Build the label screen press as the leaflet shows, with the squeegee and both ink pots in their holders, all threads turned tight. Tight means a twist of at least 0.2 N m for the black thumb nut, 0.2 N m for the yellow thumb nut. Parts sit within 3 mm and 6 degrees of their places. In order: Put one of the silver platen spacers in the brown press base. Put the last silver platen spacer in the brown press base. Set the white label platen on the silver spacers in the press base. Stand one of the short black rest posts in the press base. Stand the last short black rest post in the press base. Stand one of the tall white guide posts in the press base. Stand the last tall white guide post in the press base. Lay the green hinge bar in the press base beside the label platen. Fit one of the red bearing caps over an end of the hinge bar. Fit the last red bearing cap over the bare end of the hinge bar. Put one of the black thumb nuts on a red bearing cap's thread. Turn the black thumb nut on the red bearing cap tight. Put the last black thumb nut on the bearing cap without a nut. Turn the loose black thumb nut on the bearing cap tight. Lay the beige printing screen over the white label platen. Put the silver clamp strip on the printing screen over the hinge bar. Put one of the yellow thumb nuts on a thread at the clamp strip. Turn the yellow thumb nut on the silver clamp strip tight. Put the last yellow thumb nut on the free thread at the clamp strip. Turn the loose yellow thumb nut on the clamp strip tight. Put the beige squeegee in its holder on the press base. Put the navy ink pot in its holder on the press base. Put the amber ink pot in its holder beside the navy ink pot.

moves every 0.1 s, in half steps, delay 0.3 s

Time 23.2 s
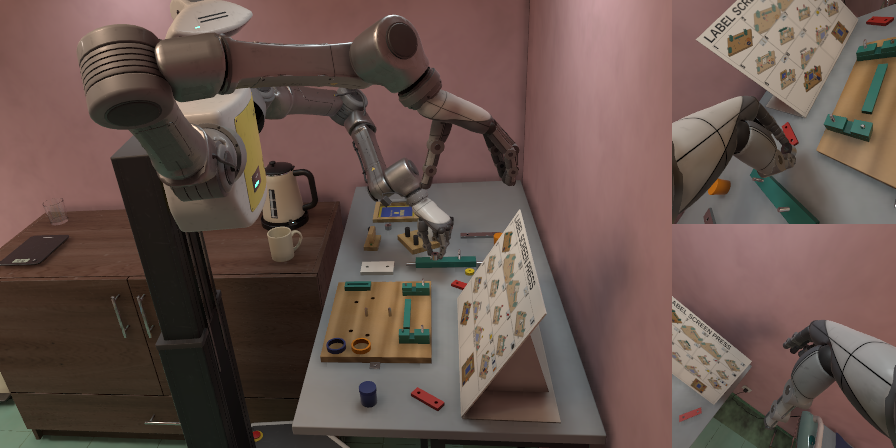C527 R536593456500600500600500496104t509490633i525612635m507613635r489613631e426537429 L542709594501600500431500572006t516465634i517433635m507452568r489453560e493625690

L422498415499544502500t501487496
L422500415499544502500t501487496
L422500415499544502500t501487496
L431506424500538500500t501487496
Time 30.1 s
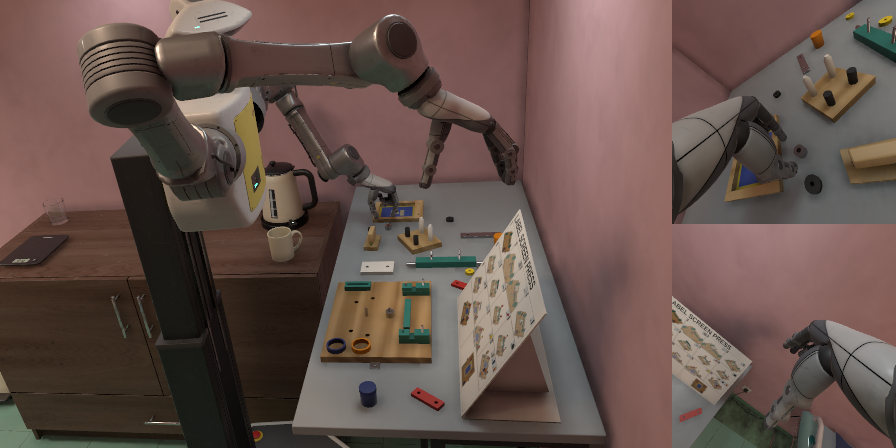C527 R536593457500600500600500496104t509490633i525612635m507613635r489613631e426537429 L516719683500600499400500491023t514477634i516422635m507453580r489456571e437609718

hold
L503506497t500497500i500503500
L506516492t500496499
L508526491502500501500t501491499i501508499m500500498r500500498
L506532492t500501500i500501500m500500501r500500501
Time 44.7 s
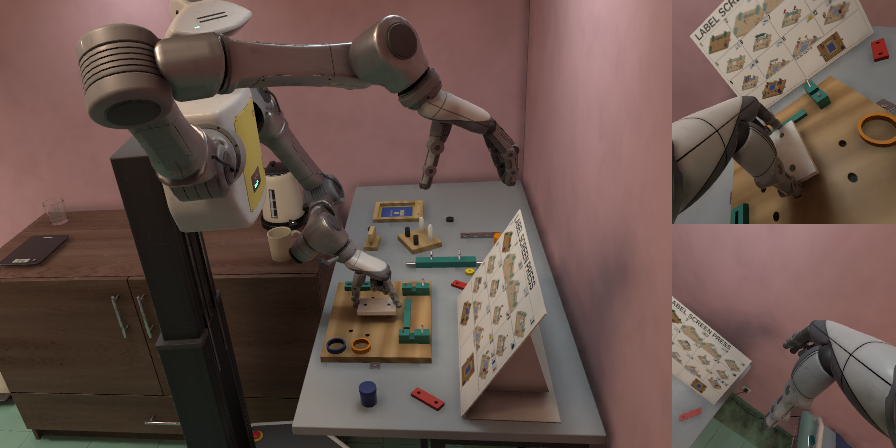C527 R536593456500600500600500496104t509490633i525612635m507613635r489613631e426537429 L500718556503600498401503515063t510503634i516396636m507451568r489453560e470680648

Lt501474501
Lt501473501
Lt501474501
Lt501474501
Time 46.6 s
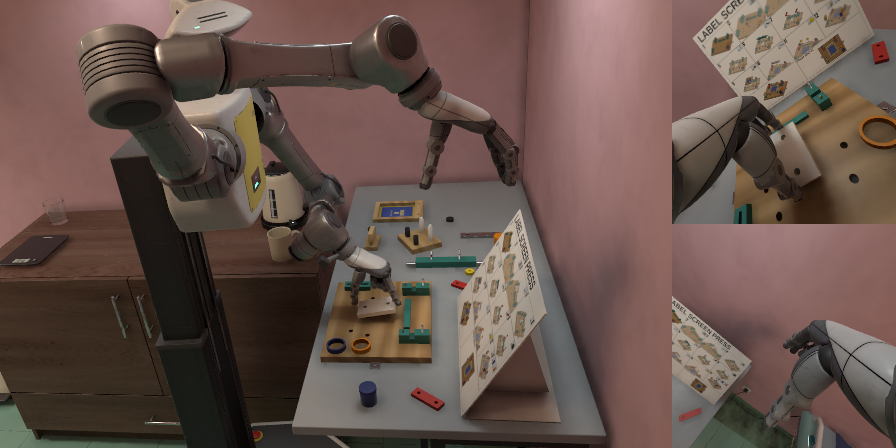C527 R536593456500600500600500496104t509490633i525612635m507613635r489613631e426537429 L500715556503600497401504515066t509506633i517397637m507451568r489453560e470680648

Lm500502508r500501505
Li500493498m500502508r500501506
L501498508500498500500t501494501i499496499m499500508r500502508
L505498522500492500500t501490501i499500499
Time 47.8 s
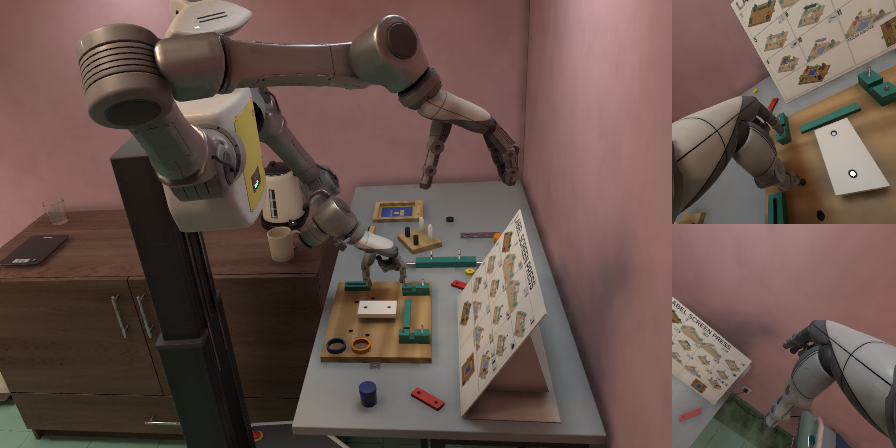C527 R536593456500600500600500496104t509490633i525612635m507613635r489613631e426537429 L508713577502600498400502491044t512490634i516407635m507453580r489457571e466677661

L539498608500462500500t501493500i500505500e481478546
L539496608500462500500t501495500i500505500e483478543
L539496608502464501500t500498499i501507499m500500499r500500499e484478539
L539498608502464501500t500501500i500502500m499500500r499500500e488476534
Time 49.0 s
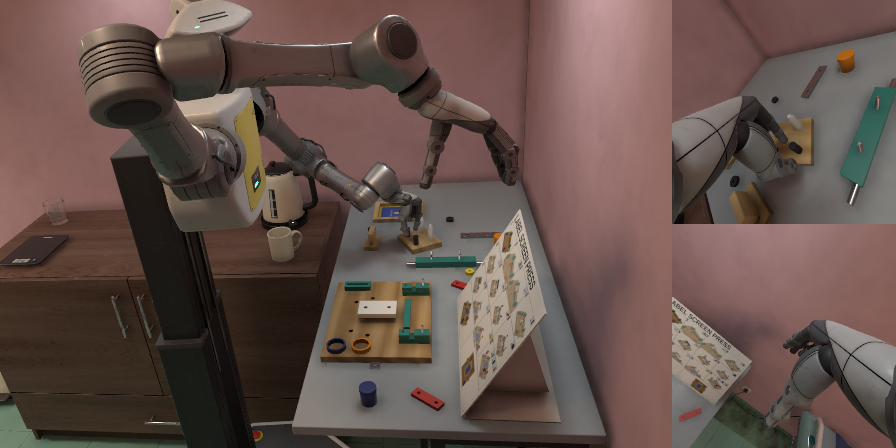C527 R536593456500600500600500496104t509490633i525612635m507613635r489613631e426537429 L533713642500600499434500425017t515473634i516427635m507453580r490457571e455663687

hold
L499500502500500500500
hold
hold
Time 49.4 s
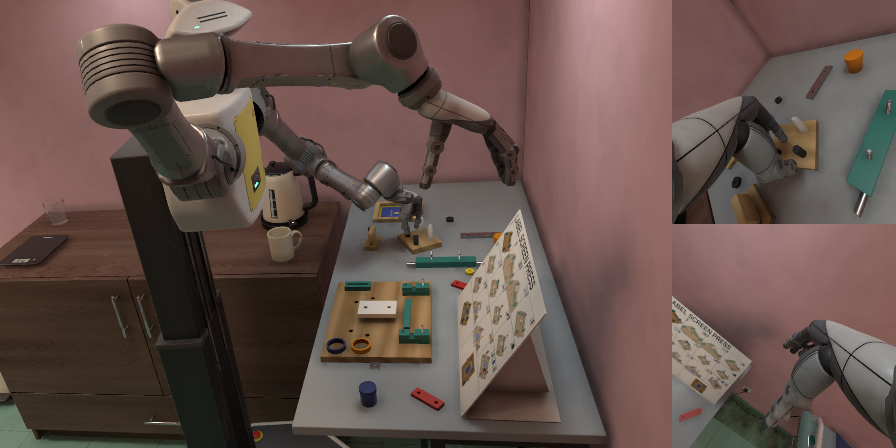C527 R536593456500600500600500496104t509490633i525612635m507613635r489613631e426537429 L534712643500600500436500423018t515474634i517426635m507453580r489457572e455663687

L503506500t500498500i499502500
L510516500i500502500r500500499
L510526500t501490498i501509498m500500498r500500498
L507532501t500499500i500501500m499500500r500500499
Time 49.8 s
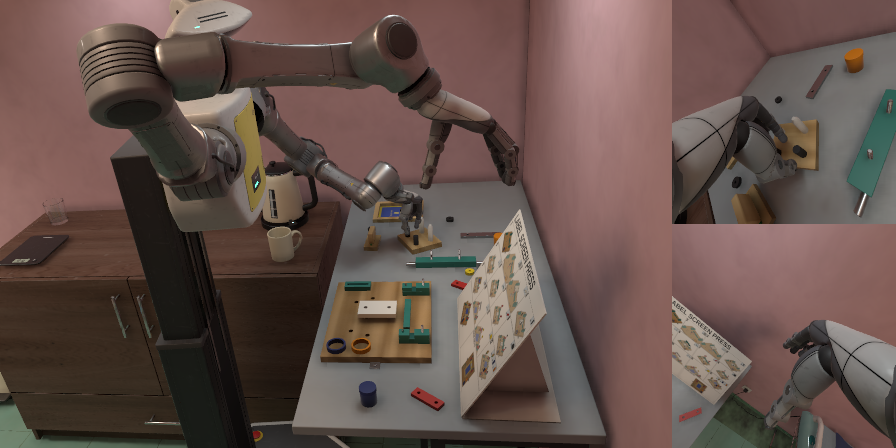C527 R536593456500600500600500496104t509490633i525612635m507613635r489613631e426537429 L534712643500600500436500423018t515474634i517426635m507453580r489457572e455663687

L502528501t500497500i500504500m499500500
L499520502t500491498i501510497m500500498r500500498
Lt500501500i499500500m500500501r500500501
Lt499504501i499494501
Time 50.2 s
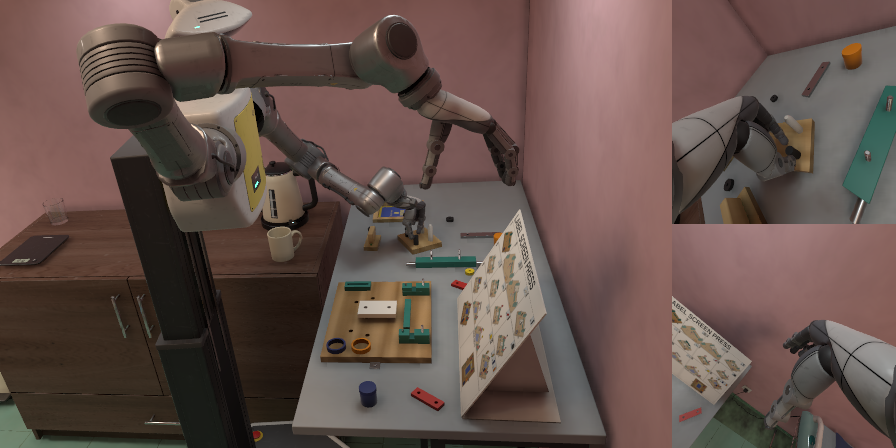C527 R536593456500600500600500496104t509490633i525612635m507613635r489613631e426537429 L536718643500600500436500423009t516468633i517432634m507453579r489457570e456665686

Lt499506502i499492502m500500502
Li500496501
Lt500499500i500501500
Lt501494500i500505500
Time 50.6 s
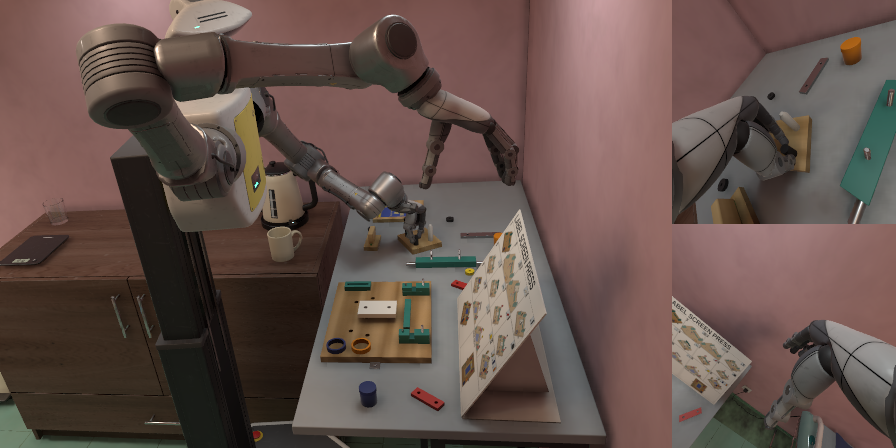C527 R536593456500600500600500496104t509490633i525612635m507613635r489613631e426537429 L536721643500600500436500423009t516468633i517432635m506453580r489457571e455665685

Lt501494500i500505500
Lt501495500i500505500
Lt501495500i501506500
Lt501496500i501505500
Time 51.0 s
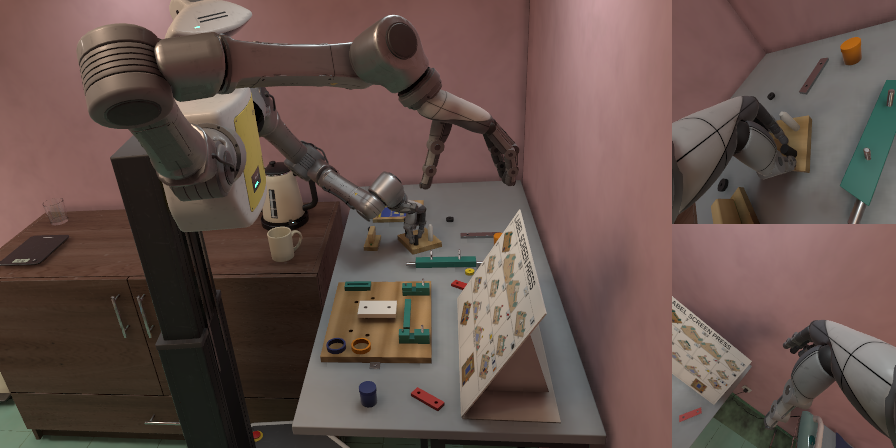C527 R536593456500600500600500496104t509490633i525612635m507613635r489613631e426537429 L536721643500600500436500423009t516467634i517431636m507453580r489457571e455665685

Lt500498499i500503499
L499500502t501493497i501508497m500500498r500500498
Lt501487495i502513495m500500496r500500497
Lt501485495i502513495r500500497
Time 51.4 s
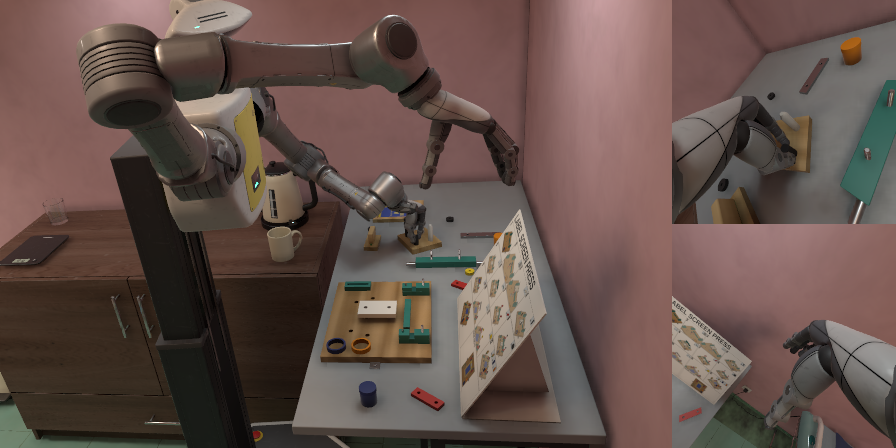C527 R536593456500600500600500496104t509490633i525612635m507613635r489613631e426537429 L536721643500600500436500423003t516464635i517435636m507453580r489457571e455665685

L497496500t501486496m500500497r500500497
L497488500t501486496m500500497r500500497
L497476500t501486496m500500497r500500497e509490508
L497456497t501486496m500500497r500500497e514484511
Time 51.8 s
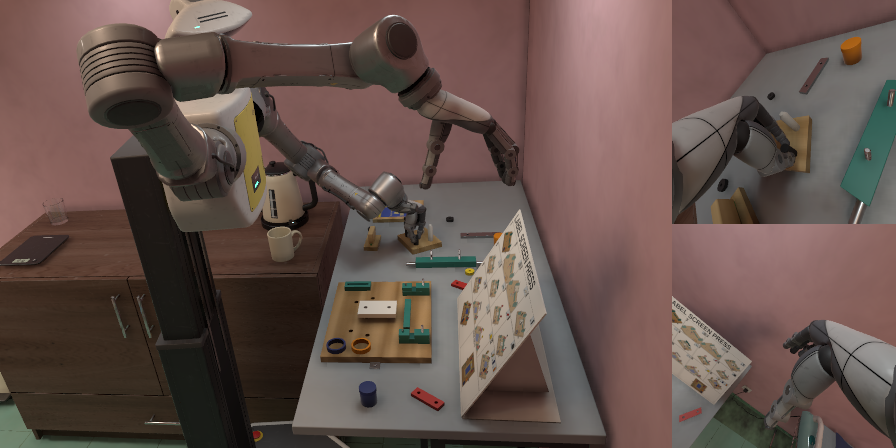C527 R536593456500600500600500496104t509490633i525612635m507613635r489613631e426537429 L536721643500600500436500423002t516463634i517437635m507453577r489457568e455665685

L493438492500504500500t501486496m500500497r500499497
L483434471500514500500t501486496m500500497r500499497
L468442444500526500500t501486496m500500497
L456466421500536500500t501487496m500500497r500499498e509502495
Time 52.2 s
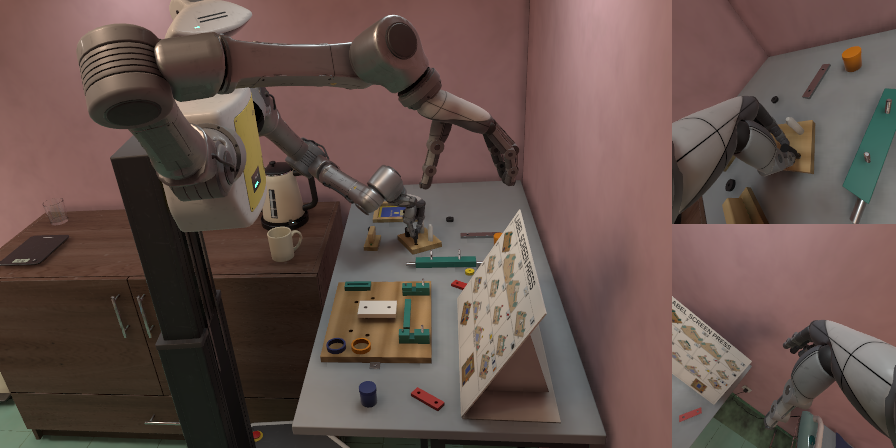C527 R536593456500600500600500496104t509490633i525612635m507613635r489613631e426537429 L536714643500600500435500424002t516463634i517436635m507453573r489456564e456664686

L448490405500542500500t501487496m500499497e510508488
L445500399499544502500t501487496r500499499e511514480
L445502399499544502500t501487496r500499499e510518475
L443504398499546502500t501487496e514520470
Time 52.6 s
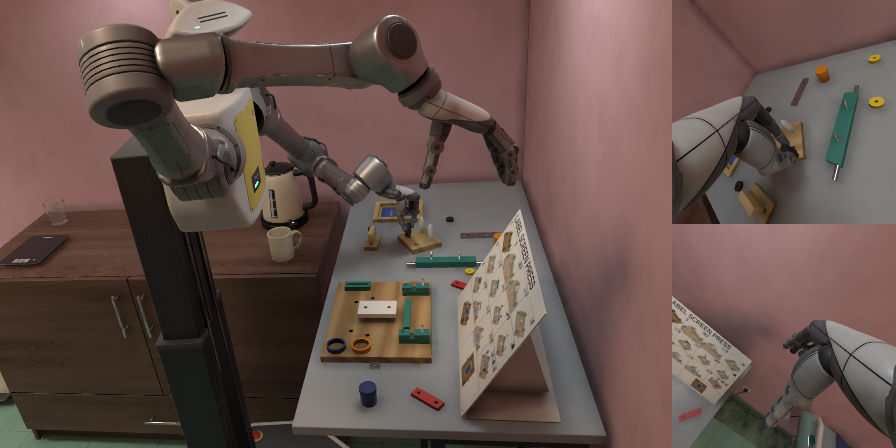C527 R536593456500600500600500496104t509490633i525612635m507613635r489613631e426537429 L528704629501600500420501439002t516463634i517436635m507452569r489455561e458662687

L443504395499546502500t501487496e516520467
L445504396499546502500t501487496e520520462
L443504398499546502500t501487496e523520459
L443504398499546502500t501487496e525522456
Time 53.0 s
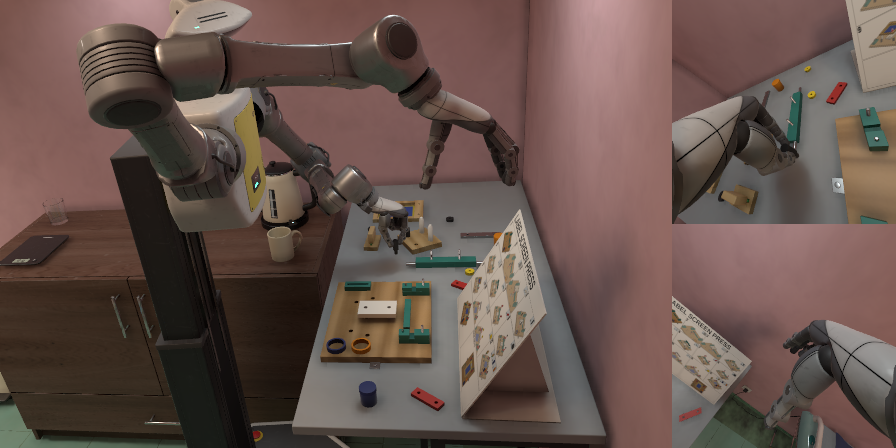C527 R536593456500600500600500496104t509490633i525612635m507613635r489613631e426537429 L516704607501600501405501469003t516463634i517436635m507451568r489454560e460666682

L445504396497546500500t501487496e527520450
L445504396497546500500t501487496e528518446
L443504398499546502500t501487496e531516443
L443502398499546502500t501487496e533514437
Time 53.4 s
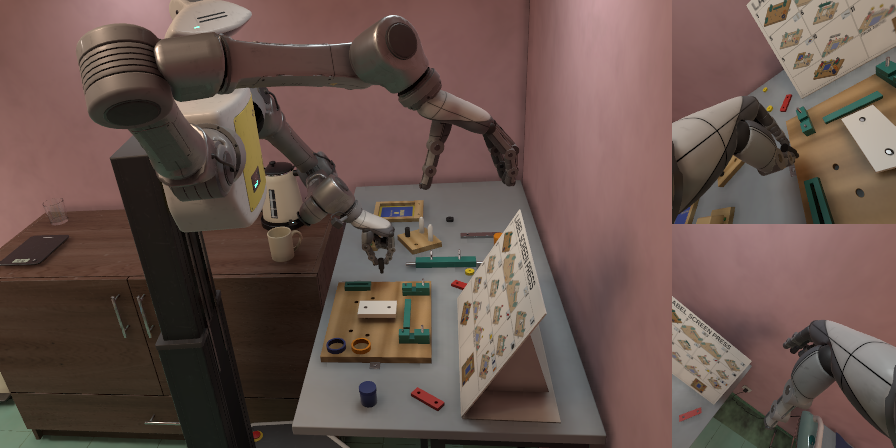C527 R536593456500600500600500496104t509490633i525612635m507613635r489613631e426537429 L505705584501600501400500503003t516463634i517436635m507451568r489454560e465671672

L445502399499546502500t501487496e534512435
L445504399499546502500t501487496e534510432
L449510407499542502500t501487496e530506437
L460522429497532500500t501486496e518504455
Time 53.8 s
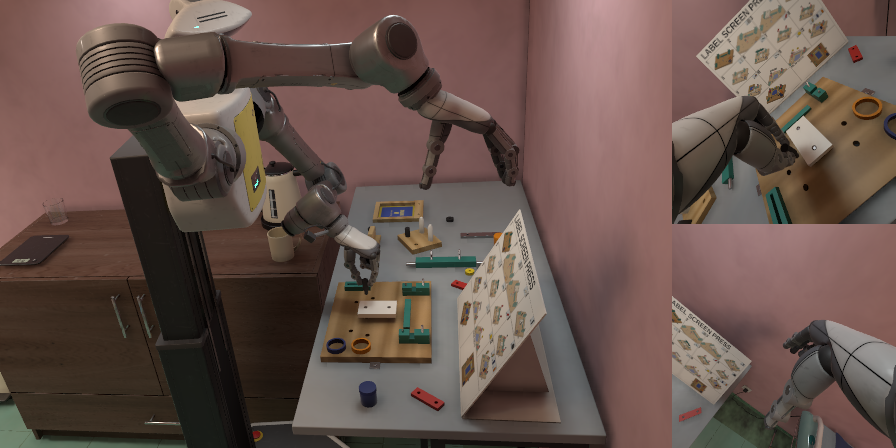C527 R536593456500600500600500496104t509490633i525612635m507613635r489613631e426537429 L493706562501600501407500537003t516463634i517436635m507451568r489454560e471675659

L472534455497520500500t501486496e507504475
L485530480499510502500t501487496e501502493
L495520496t501487496
Lt501487495
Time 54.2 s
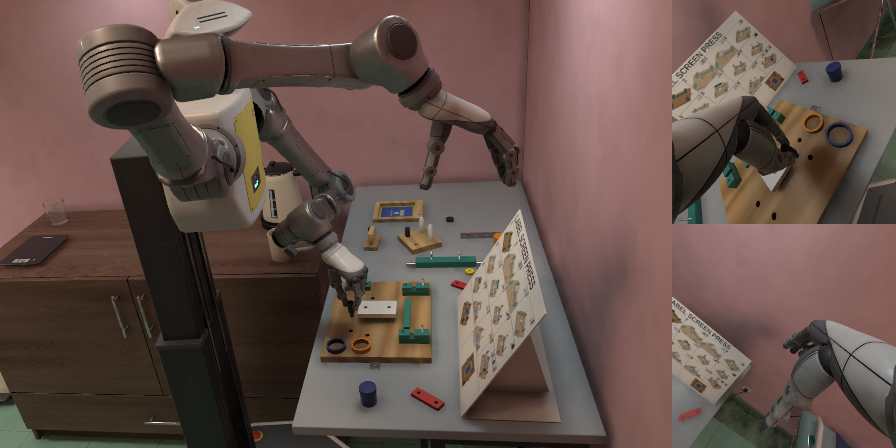C527 R536593456500600500600500496104t509490633i525612635m507613635r489613631e426537429 L483709544501600501420500560003t516463634i517436635m507451568r489454560e477677646

Lt501487496
Lt501487496
Lt501487496
L499500502t501486496
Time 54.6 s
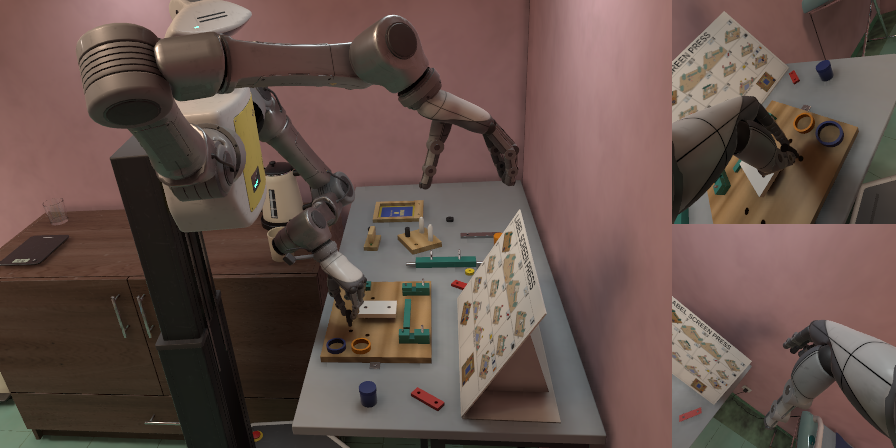C527 R536593456500600500600500496104t509490633i525612635m507613635r489613631e426536429 L482713543500600500422500562003t516463634i517436635m507451568r489454560e477677645

L497504503t501486496
L497506503499500502500t501486496
L499508502t501487496
L500510503t501487496
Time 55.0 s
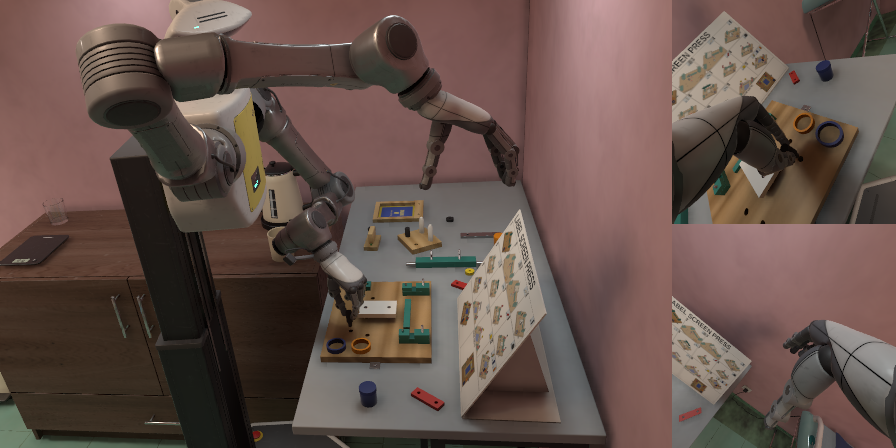C527 R536593456500600500600500496104t509490633i525612635m507613635r489613631e426537429 L482713543500600500422500562003t516463634i517436635m507451568r489454560e477677645

L499510502499500502500t501487496
L497508503t501486496
L497508503t501486496
L499508502t501486496
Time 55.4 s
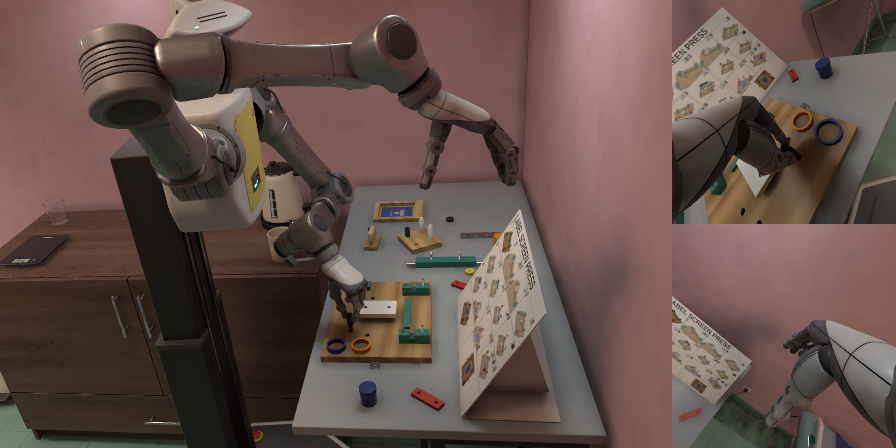C527 R536593456500600500600500496104t509490633i525612635m507613635r489613631e426537429 L482716543499600500422499562003t516463634i517436635m507451568r489454560e476677645

L499508502t501487495
L499510502t501487495
L499510502t501487495
L499508502t501487496
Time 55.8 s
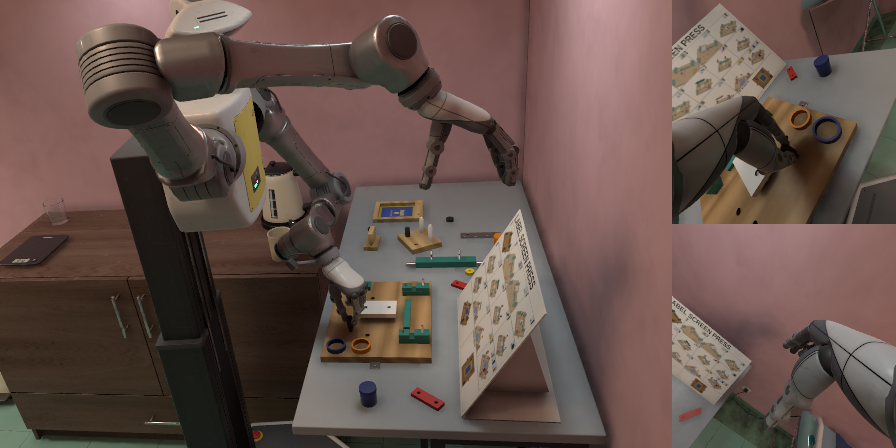C527 R536593456500600500600500496104t509490633i525612635m507613635r489613631e426537429 L482718543499600500422499562003t516463634i517436635m507451568r489454560e475678646

L497508503t501487496
L497508503t501487496
Lt501486496
Lt501486496
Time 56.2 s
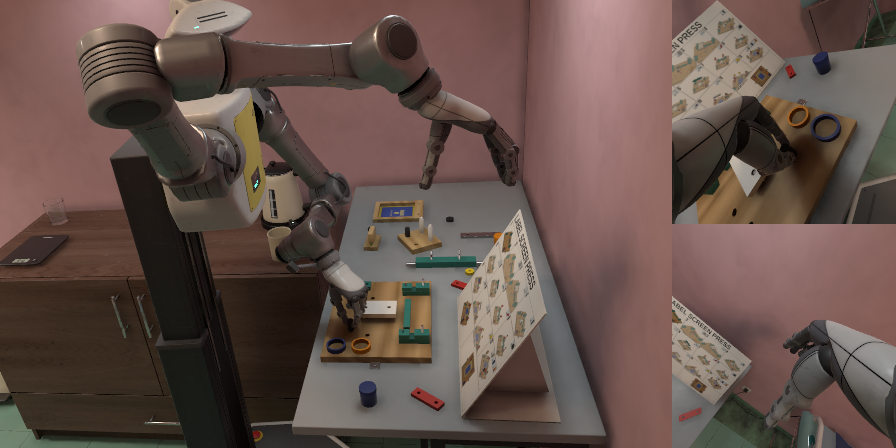C527 R536593456500600500600500496104t509490633i525612635m507613635r489613631e426537429 L482720543499600500422499562003t516463634i517436635m507451568r489454560e474678646

Lt501486496
Lt501486496
Lt501486496
Lt501486496
Lt500493498i501506498
Lt500500499i500501500
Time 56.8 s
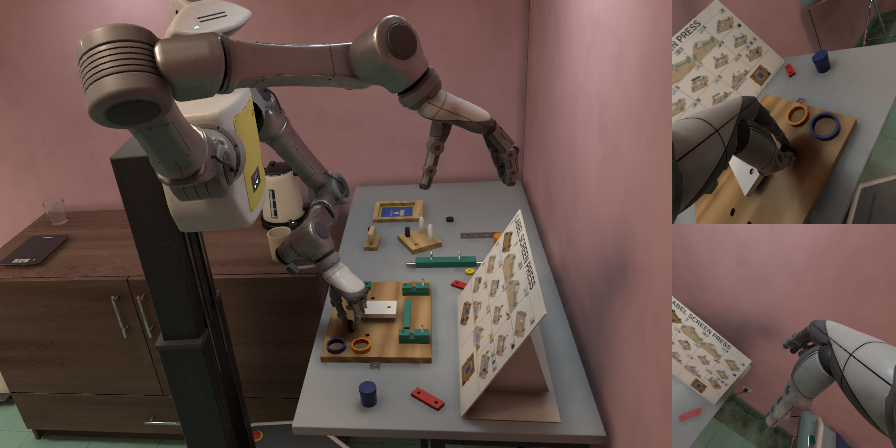C527 R536593456500600500600500496104t509490633i525612635m507613635r489613631e426537429 L482721543499600500422499562003t516463634i517436635m507451568r489454560e474678647

L499498502t500501500i500499500
L499496502
Lt500501500i500499500
L499496502i500499500
L499492502t499505500i499495500m500500501r500500501
L497484503t499508500i500492500m500499504r500502505
L499466504i500493500m500500505r500501506e517494495
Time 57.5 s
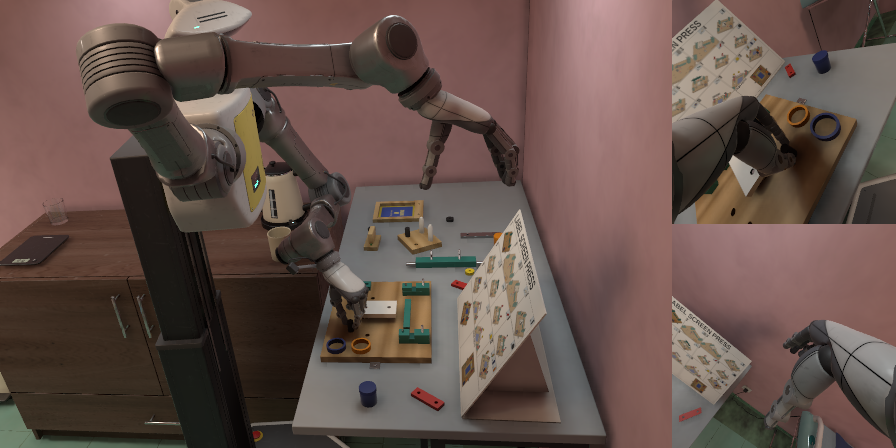C527 R536593456500600500600500496104t509490633i525612635m507613635r489613631e426537429 L482720543499600500422499562006t516465634i517434635m507451568r489454560e474678647

L501440508500498500500i500496500m500502508r500501506e523490493
L509432528500490500500m500502506r500501506e513490506
L521442560500478500500m500499504e498490532
L533464590500466500500m500500502r500501503e482490557
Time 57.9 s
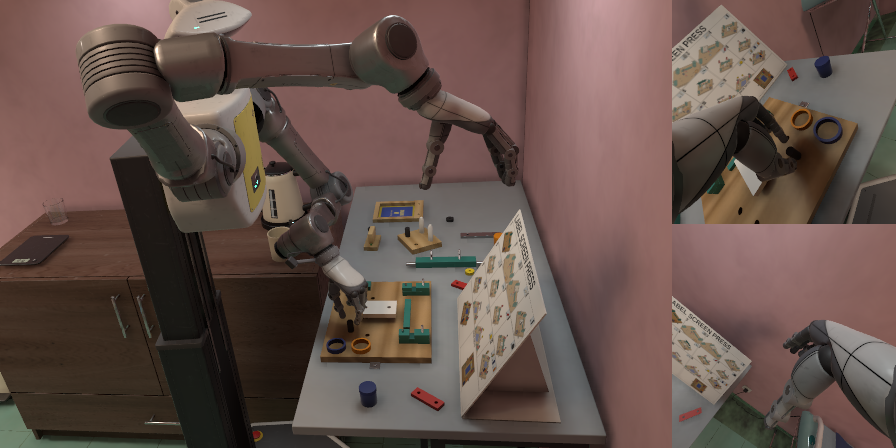C527 R536593456500600500600500496104t509490633i525612635m507613635r489613631e426537429 L483715543499600500422499562017t515473634i517426635m507451572r489455565e476678646

L539488608501458498500m500500502e465488575
L543504616501456498500r500500501e458484581
L546510619501454498500m500500502e456480583
L544510618501454498500e456478577
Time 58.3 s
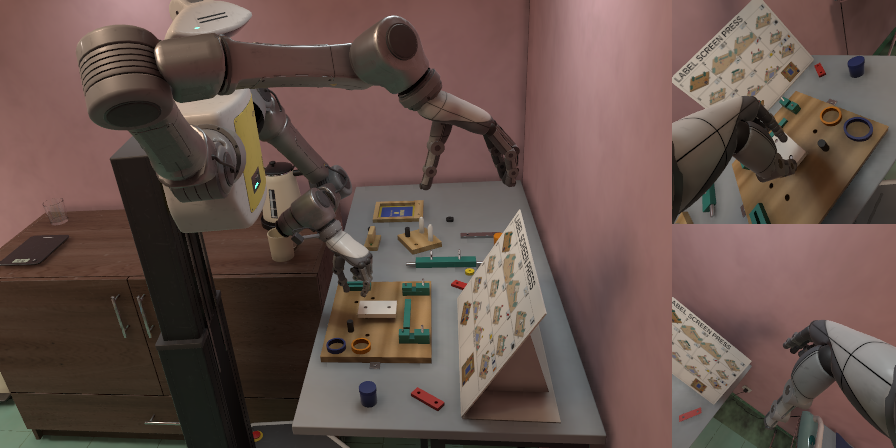C527 R536593456500600500600500496104t509490633i525612635m507613635r489613631e426537429 L488704557499600499411499546018t515473634i517425635m507453578r489457571e475675653

L546510619503454500500e457472573
L546510619503454500500e458470569
L546510619501454498500e460468563
L544510618501454498500e464466558
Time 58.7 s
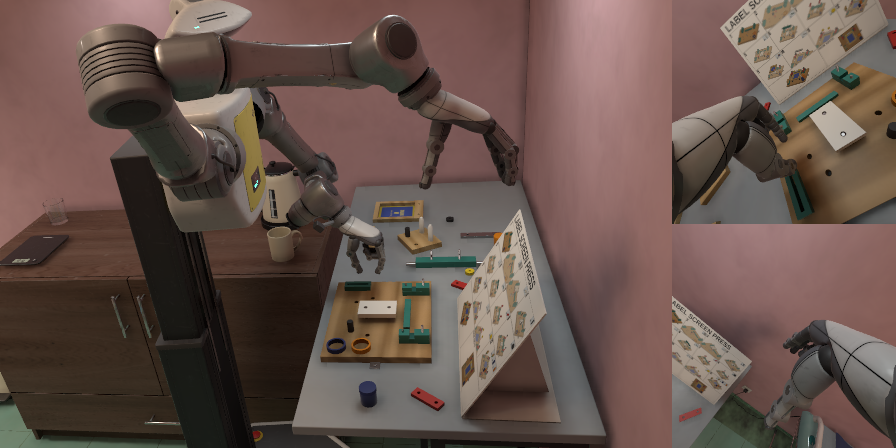C527 R536593456500600500600500496104t509490633i525612635m507613635r489613631e426537429 L498706582499600499401499514018t515473634i517425635m507453580r489456571e466671672

L544510620501454498500e469464552
L544510620503454500500e471466546
L544510618503454500500e474470538
L544510618503456497500e478470534
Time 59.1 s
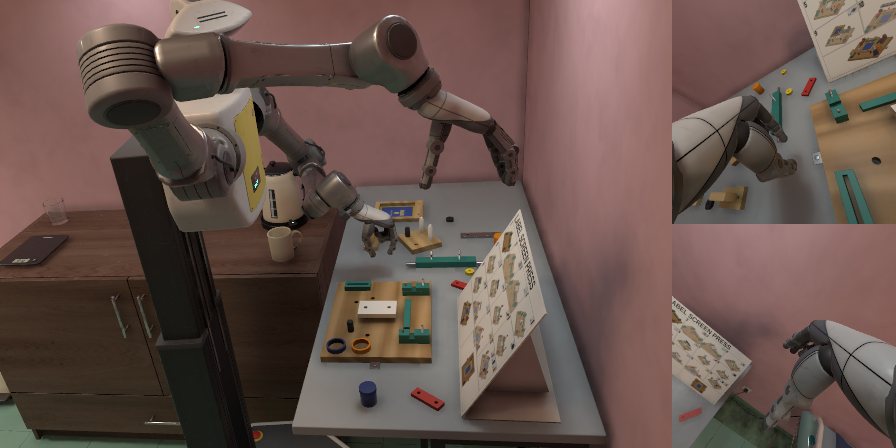C527 R536593456500600500600500496104t509490633i525612635m507613635r489613631e426537429 L509708607499600498402499480018t515473634i517425635m507453580r489456571e457664686

L546510619503456497500e483472530
L544508618503454500500e490476522
L542508613503456500500e495480516
L534506594501464498500e498484512
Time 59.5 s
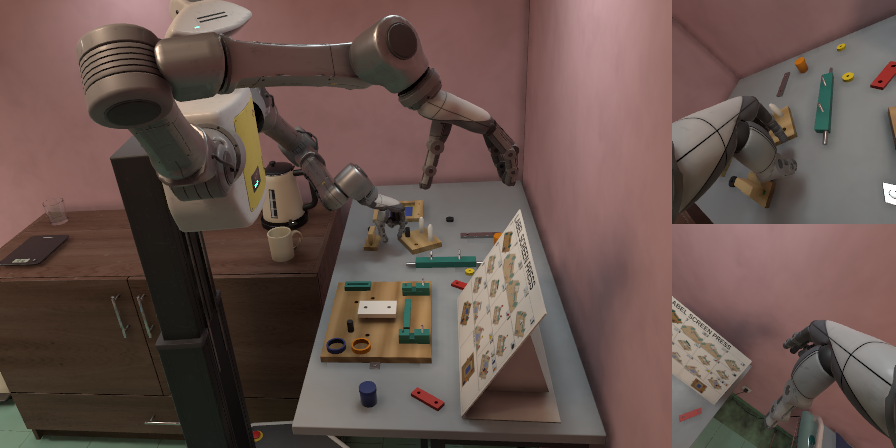C527 R536593456500600500600500496104t509490633i525612635m507613635r489613631e426537429 L519711633500600499414499449018t515473634i517425635m507453580r489456571e451656695

L524504566501474498500
L511502537501484498500
L503500515
hold
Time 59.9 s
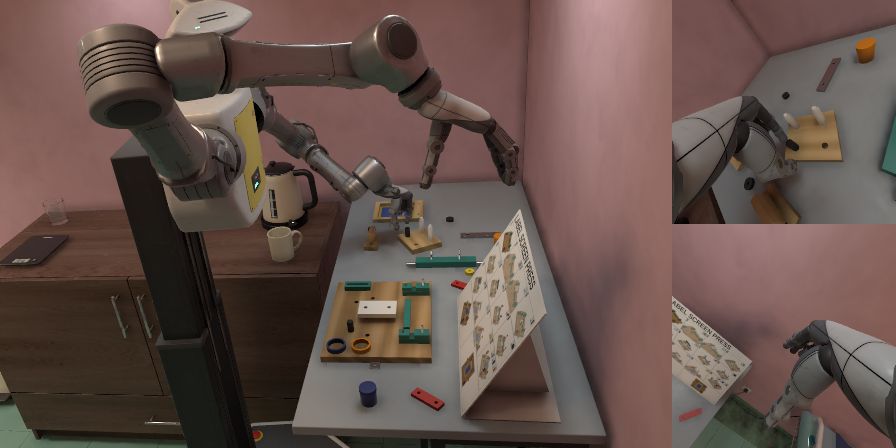C527 R536593457500600500600500496104t509490633i525612635m507613635r489613631e426537429 L528712654500600499432499426018t515473634i517425635m507453580r489456571e449651700

hold
hold
L504506501t500497500i499503500
L510516500502500501500t500496499i500503499
